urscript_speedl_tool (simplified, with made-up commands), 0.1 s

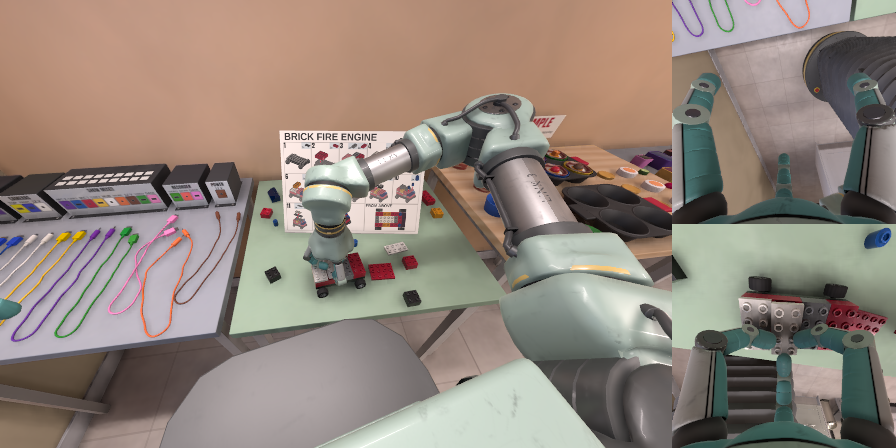R -7 461 305, 3 100 2, 98 -2 -18, 23, tips 0 -18 132, 17 10 133, -17 10 133. L -433 237 67, 0 100 0, 88 0 47, 142, tips 0 82 147, 71 -41 147, -71 -41 147. Base. Head -18 45. Camera 527, 0 71 71, 100 0 0

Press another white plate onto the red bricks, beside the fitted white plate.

right: speedl(in_tool([-0.001, 0.000, 0.011, 0.00, 0.00, 0.00]), a=5)
right: rq_move(241)
right: set_thumb([0.000, 0.000, 0.000])
right: set_index([0.000, 0.000, 0.000])
right: set_middle([0.000, 0.000, 0.000])
left: speedl(in_tool([0.000, 0.000, 0.000, 0.00, 0.00, 0.00]), a=5)
left: rq_move(0)
left: set_thumb([0.000, 0.000, 0.000])
left: set_index([0.000, 0.000, 0.000])
left: set_middle([0.000, 0.000, 0.000])
set_base([0.000, 0.000, 0.00])
set_head([0.00, 0.00])
